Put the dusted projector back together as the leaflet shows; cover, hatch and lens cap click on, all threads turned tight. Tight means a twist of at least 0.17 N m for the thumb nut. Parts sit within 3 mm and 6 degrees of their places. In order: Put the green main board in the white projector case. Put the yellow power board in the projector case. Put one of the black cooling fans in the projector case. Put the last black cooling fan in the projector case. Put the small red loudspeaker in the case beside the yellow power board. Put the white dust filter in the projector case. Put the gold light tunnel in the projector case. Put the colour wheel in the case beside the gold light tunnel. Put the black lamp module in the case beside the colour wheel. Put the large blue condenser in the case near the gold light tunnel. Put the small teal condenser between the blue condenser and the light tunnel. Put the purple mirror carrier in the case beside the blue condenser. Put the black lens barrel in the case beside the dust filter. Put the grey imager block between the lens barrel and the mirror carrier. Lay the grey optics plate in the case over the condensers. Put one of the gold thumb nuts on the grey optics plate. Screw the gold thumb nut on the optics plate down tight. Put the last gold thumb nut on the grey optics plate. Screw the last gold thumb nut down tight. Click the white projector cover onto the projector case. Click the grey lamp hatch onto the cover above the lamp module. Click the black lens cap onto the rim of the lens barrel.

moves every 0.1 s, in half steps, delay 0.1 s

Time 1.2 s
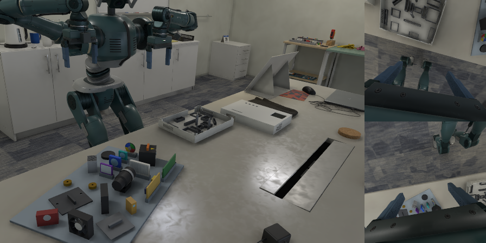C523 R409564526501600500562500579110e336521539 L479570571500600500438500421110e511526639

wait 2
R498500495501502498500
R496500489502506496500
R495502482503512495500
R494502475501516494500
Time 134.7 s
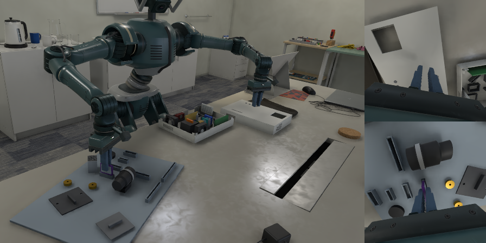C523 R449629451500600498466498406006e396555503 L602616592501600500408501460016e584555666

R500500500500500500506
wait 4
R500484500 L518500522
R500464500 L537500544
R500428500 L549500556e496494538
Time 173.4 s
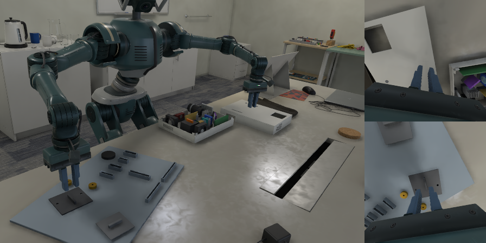C523 R431625418500600500430500429020e392557482 L596616587501600500408501460016e567554658

hold
R499500502
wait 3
R497528501
R496554503
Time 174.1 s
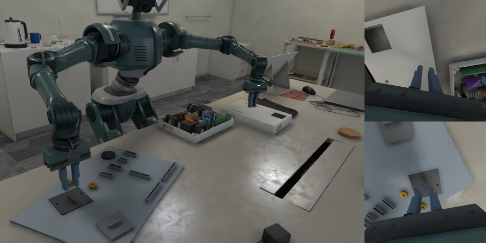C523 R431625419500600500430500429020e392557482 L596616587501600500408501460016e567554658

R497558501498500499500
R498542499
R498522499
R500510500
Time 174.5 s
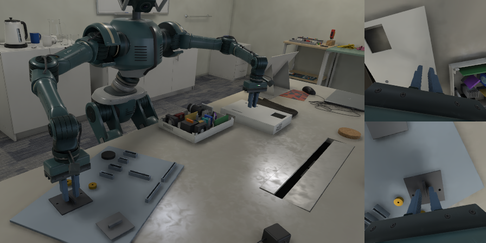C523 R430635419500600499430500429020e393560482 L596616587501600500408501460016e567554658

hold
R500500500500500500492
hold
hold
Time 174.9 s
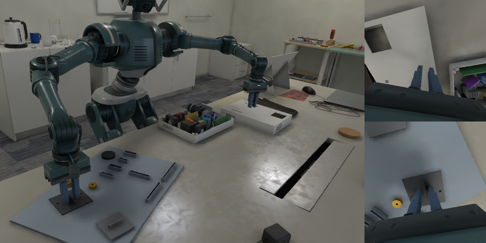C523 R430636419500600499430499429014e393561482 L596616587501600500408501460016e567554658

R500500500500500500495
hold
R500500500500500500497
hold
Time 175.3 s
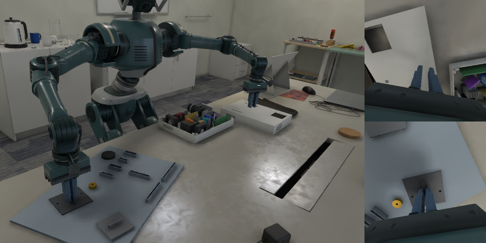C523 R430636419500600499430499429005e393561482 L596616587501600500408501460016e567554658

hold
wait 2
R500466500 L524496533500522500514
R510436502500498500500 L548492567500544500500
R550444515500488500500 L559492585499554502500
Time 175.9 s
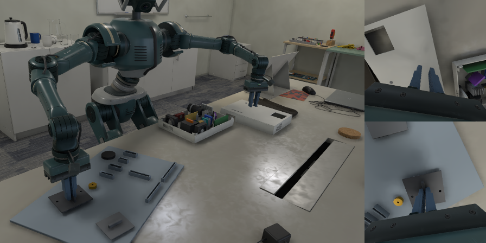C523 R430632419500600499430500429005e393560482 L599615592501600500405501470023e567554659

R597476528502478501500 L560492583500556500500
R623496534502472501500 L561492582500556500500
R626496537500472500500 L557492580502554501500
R622492546500470500500 L548492571502546501500
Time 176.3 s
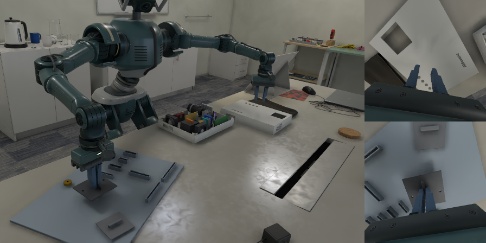C523 R450626424500600500442500419005e398559480 L611614609500600499400500509030e565554668

R619490553500470500500 L539494554500536500500
R614488558500470500500 L522498528500522500500
R612488562501472498500e560496495 L508500511
R610488567501472498500 L500500500501502498500
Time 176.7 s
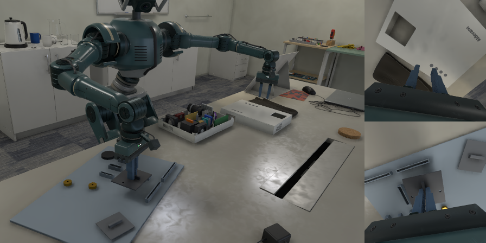C523 R475624436500600499461499408005e411560478 L618613619500600500405500531030e563553671

R607488574500470500500
R601488581500470500500
R595488584500470500500
R593486590501470498500
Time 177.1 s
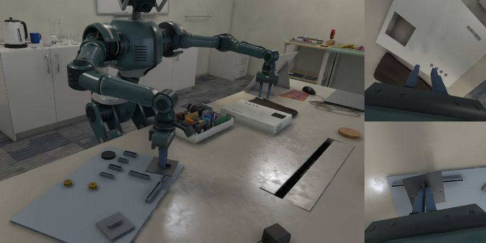C523 R497622452500600500481500402005e424560478 L618613619500600500405500531030e563553671

R588486594501470498500
R583488601500470500500
R575488604500470500500
R572488606500470500500
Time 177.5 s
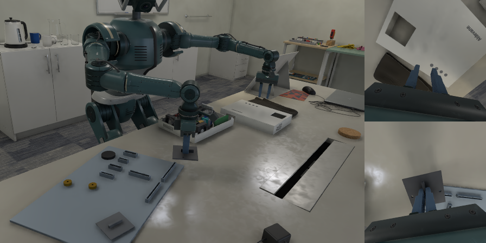C523 R515619472500600499503499400005e438560481 L618613619500600500405500531030e563553671

R566486608502470501500
R559486614502470501500
R555486619501468498500
R546488619500468500500
